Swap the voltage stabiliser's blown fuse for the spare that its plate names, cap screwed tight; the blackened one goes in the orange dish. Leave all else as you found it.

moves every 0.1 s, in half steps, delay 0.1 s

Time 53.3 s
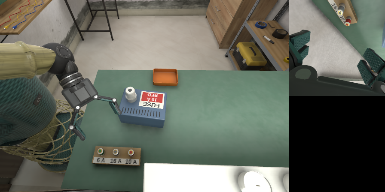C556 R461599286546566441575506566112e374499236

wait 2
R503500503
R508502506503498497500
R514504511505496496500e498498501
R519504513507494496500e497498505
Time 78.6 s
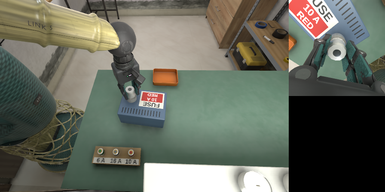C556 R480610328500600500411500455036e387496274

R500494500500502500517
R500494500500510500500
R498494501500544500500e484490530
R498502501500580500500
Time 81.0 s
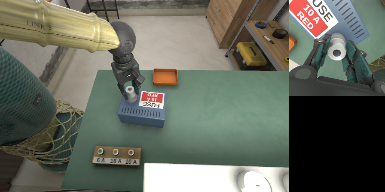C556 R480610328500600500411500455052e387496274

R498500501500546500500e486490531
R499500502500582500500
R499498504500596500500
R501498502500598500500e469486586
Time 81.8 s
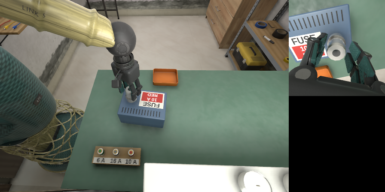C556 R480610328500600500432500573053e376493306

R500500500500558500460
R500500500500514500460
R498500501500462500463
R498498501498418501500e519492423
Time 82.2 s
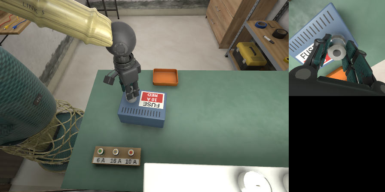C556 R480609328500600500449500586036e375493313

R498498501500400500500
R498498501500396500500
R498496501500396500500e528506404
R498496501500396500500
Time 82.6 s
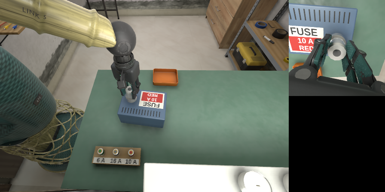C556 R480609328500600500402500518036e381493290

R498494501500396500500e533516405
R498494501500404500500
R500494500500442500500
R500494500500480500500
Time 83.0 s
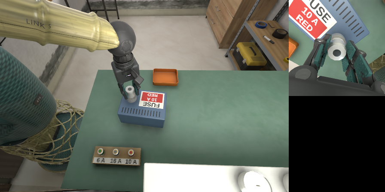C556 R480609328500600500410500456036e387496274

hold
hold
R500494500500502500518
R500494500500512500500
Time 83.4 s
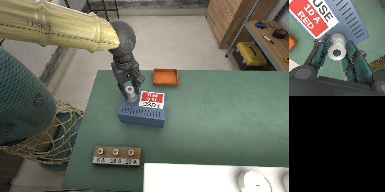C556 R480609328500600500411500455036e387496273

R500496500500548500500e483488534
R498502501500586500500
R499504502500604500500e468484589
R499502502500608500500
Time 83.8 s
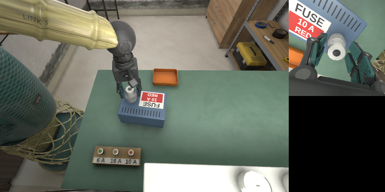C556 R480609328500600500400500509054e382493287

R500502500500608500500e470492596
R500500500500598500460
R500500500500562500460
R500500500500516500460
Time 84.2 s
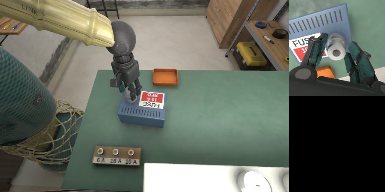C556 R480609328500600500429500570037e377492305

R498500501500460500462
R498498501500414500500e522500419
R498496501500394500500
R498494501500396500500e529508402
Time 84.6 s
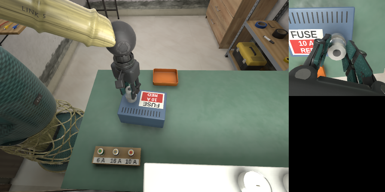C556 R480609328500600500403500525037e380493292

R500494500500436500500
R500498500500478500500
hold
hold
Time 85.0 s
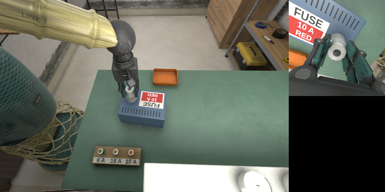C556 R479608328500600500400500497037e383493284

R500486500
R500472500
R498462501
R502458499
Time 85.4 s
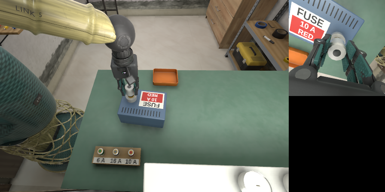C556 R479604328500600500400500497037e381493283

R516456497500508500500
R530460495500514500500e507504502
R552482493500514500500
R567508489500514500500
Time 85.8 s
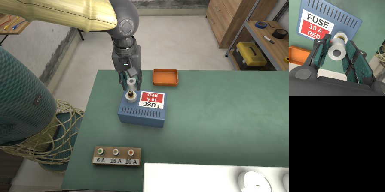C556 R486596326500600500400500505037e382493284

R572530489500512500500
R566544489500510500500
R552552491499508498500e552534506
R536554494499506498500
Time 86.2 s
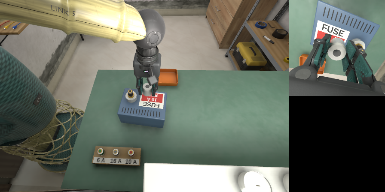C556 R500605324499600500401499513037e395501287

R518534497
R504510501
hold
hold
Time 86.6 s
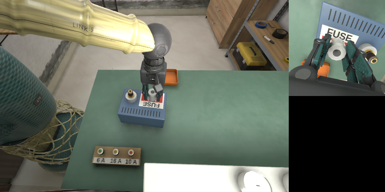C556 R502609323500600500401500514037e398503287

R500524500
R500544500
R500538500
R500520500
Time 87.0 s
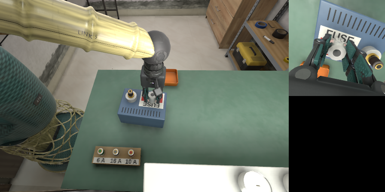C556 R503616323499600500401499514037e400504288

R498506501
R500504500500500500519
hold
R500500500
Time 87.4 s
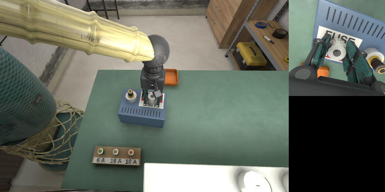C556 R502617323500600500401500514056e401505288

hold
hold
hold
hold
R500492500e501490496
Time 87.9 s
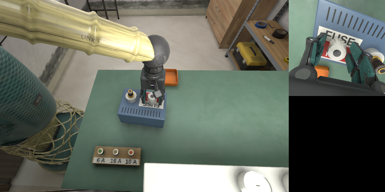C556 R502617323500600500401500514056e401505288

R500478500e501478496
R500464500e499464498
R499454502e498458499
R501448502e496454499
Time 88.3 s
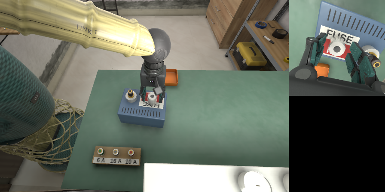C556 R502609323500600500401500514056e400498288

R500452500e496456501
R500458500e498458501
R498458501e498458499
R500460500e499458498
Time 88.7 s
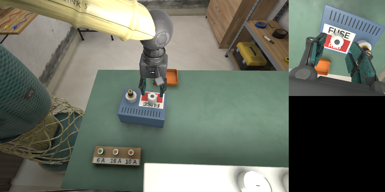C556 R502599323500600500401500514056e400488288

R500458500e500458500
R500460500e500458500
R500458500e498458501
R500464500e500460500
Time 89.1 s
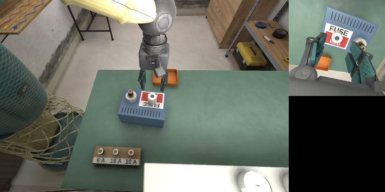C556 R502590323500600500401500514056e400479288

R501476502e504466499
R501490502
R500498500
hold
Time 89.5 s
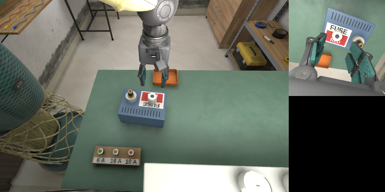C556 R503587323499600500401499514056e401475288

hold
hold
hold
hold
R499500502501496498500
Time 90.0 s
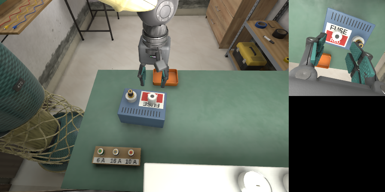C556 R503587323500600500401500514056e401475288

R497502503501492498500e494494500
R495504504503486495500
R493506504503482495500e489492499
R493506504503478495500e488492503
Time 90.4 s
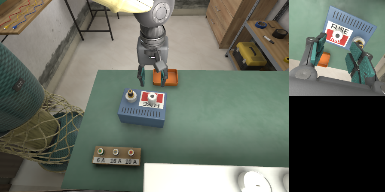C556 R502588324503600502400503504056e399474287

R492506507504474491500e485490500
R490508507504470491500e482490497
R489508505503468489500e482490497
R487510506502464487500e482486497
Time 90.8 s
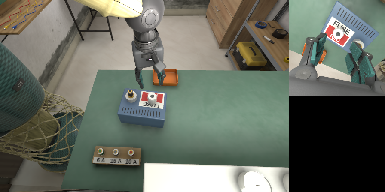C556 R500590325509599505402510482056e396472287

R485510506502460487500e480486497
R483508507500458485500e478486496
R483508507499458484500e476486497
R481508506499456482500e476484497
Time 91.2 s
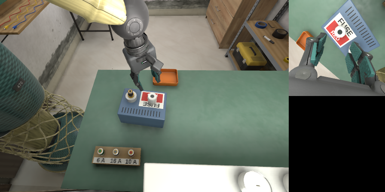C556 R496592327518598510414521453056e391468287

R478508504496454480500e474484495
R478508504496454478500e474484495
R478508504494456479500e474486495
R478504502491456478500e474486495
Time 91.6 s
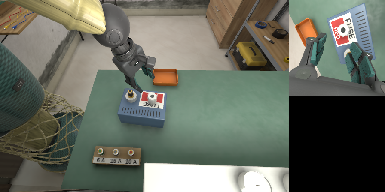C556 R492594328529594515440530426056e386465286

R475504501491454478500e474486495
R475504499489456476500e472486496
R475504499489458476500e474486495
R475502499487460477500e474486497
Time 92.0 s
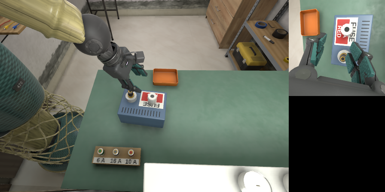C556 R486595328540589520475531408056e380462285

R474500497485462477500e474488497
R474500497485464477500e476490497
R476498497486468479500e476490497
R478498496486470479500e479490498
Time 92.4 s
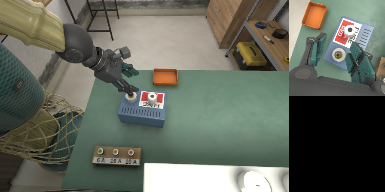C556 R481595327549584522506522403056e374459284

R480498495486472481500
R480498495487476483500
R482498495487480485500
R484498496488484487500
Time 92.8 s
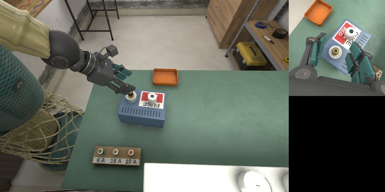C556 R477594326556579524527509404056e370458283

R487498498490486488500
R491498496491488492500e491498496
R493500496494492493500e494498495
R496500499497496497500
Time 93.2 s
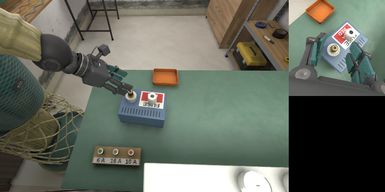C556 R474594325560577524536501407056e368457284

R498500501498498499500
hold
hold
R510520505500500500494
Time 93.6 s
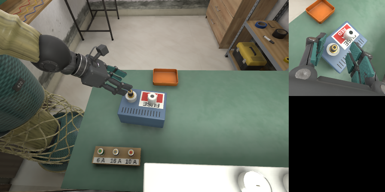C556 R474594325560577523537500407056e368457284

R522542512500500500488
R534558515
R534560515
R521542508
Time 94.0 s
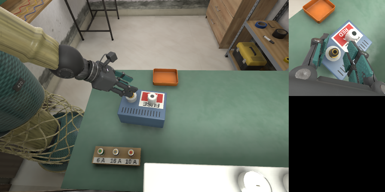C556 R480606328560577523537500407044e381463288

R509518504502500499460
R501504502500500500460
R500502500500500500467
hold
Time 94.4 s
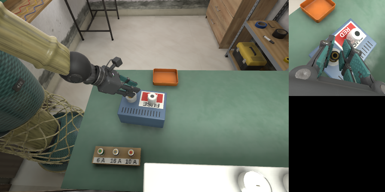C556 R481608328560577524537500407020e384464289

hold
hold
hold
R501486502
